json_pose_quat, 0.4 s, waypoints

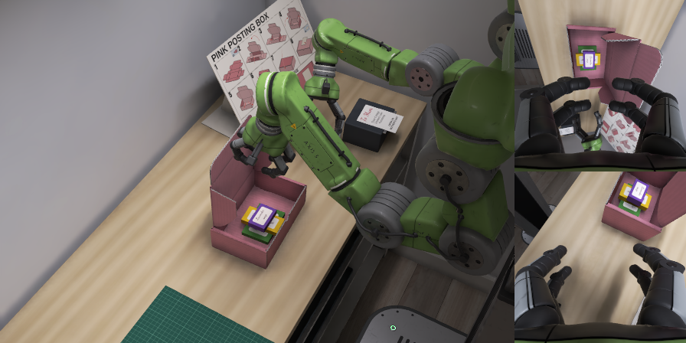R 492 -165 123, -19 59 -79, 87 47 14, 96, tips 18 -56 146, 18 56 147, -18 56 147, -18 -56 147. L 489 133 285, 23 -11 -97, 97 10 22, 27, tips 18 22 130, 18 -21 130, -18 -21 130, -18 21 130. Base. Camera 13 943 1287, 34 -58 -74, -86 -51 0
{"right": {"position": [0.492, -0.165, 0.123], "rotation": [0.241, -0.467, -0.821, -0.221], "gripper": 0.096, "thumb": [0.018, -0.056, 0.146], "index": [0.018, 0.056, 0.147], "middle": [-0.018, 0.056, 0.147], "ring": [-0.018, -0.056, 0.147]}, "left": {"position": [0.489, 0.133, 0.285], "rotation": [0.124, 0.671, 0.730, 0.039], "gripper": 0.027, "thumb": [0.018, 0.022, 0.130], "index": [0.018, -0.021, 0.130], "middle": [-0.018, -0.021, 0.130], "ring": [-0.018, 0.021, 0.130]}, "base": [0.000, 0.000, 0.000]}

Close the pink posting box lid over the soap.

{"right": {"position": [0.512, -0.121, 0.125], "rotation": [0.303, -0.600, -0.685, -0.281], "gripper": 0.098, "thumb": [0.018, -0.057, 0.146], "index": [0.018, 0.057, 0.147], "middle": [-0.018, 0.057, 0.147], "ring": [-0.018, -0.057, 0.147]}, "left": {"position": [0.541, 0.081, 0.314], "rotation": [0.089, 0.677, 0.724, 0.093], "gripper": 0.022, "thumb": [0.018, 0.020, 0.130], "index": [0.018, -0.019, 0.130], "middle": [-0.018, -0.018, 0.130], "ring": [-0.018, 0.019, 0.130]}}
